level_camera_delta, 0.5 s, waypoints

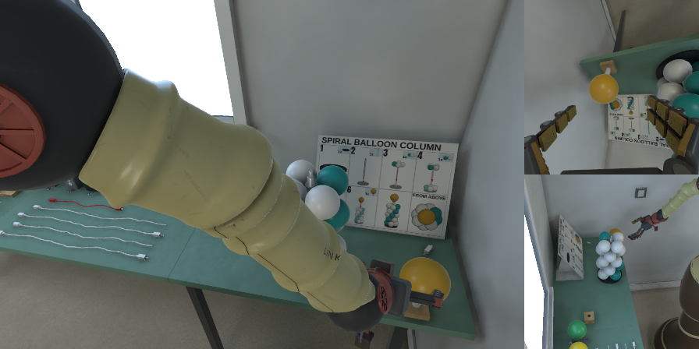R 216 589 380, 49 70 52, -83 17 54, 132. Camera 822, -6 60 80, 99 10 0

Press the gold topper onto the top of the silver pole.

R551530503516517512500
